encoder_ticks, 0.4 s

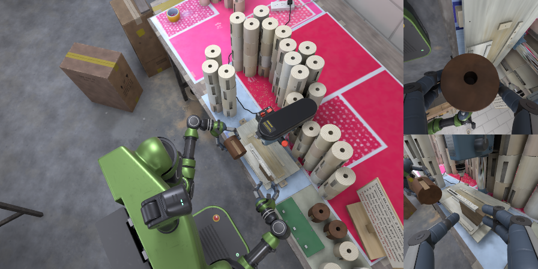R joints -12 -14 114 72 -84 27, 444 43 888, 59 71 -38, 77 -64 0, 39, tips 0 -29 146, 12 28 147, -12 28 147. L joints 52 -5 105 77 -89 140, 426 333 855, 29 -71 -64, 90 -3 44, 74, tips 0 45 145, 12 -47 147, -12 -47 147. Torso joints 582. Base. Camera 153 -191 2319, 10 41 -91, 86 -49 -13
1915,1889,3342,2866,1093,2352,39,0,-29,146,12,28,147,-12,28,147,2635,1987,3245,2930,1040,3642,74,0,45,145,12,-47,147,-12,-47,147,582,0,0,2048

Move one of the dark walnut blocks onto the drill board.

1908,1890,3328,2868,1087,2338,39,0,-29,146,12,28,147,-12,28,147,2635,1999,3228,2922,1049,3654,60,0,13,138,12,-19,143,-12,-19,143,582,0,0,2048
